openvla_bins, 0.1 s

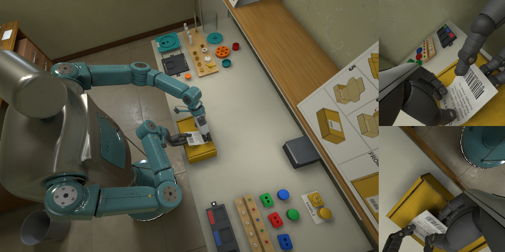R -7 56 964, 94 -15 29, -17 53 83, 22, tips 15 27 124, 21 63 125, 3 64 125. L 69 46 989, 13 46 88, -45 -77 46, 30, tips 15 -24 125, 21 -71 125, 4 -69 125. Base. Camera 993, -13 -45 -88

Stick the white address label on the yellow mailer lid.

128 127 127 128 128 128 116 128 128 128 128 130 128 128 129 128 128 128 128 128 128 128 90 128 128 128 128 128 128 128 128 128 128 128 128
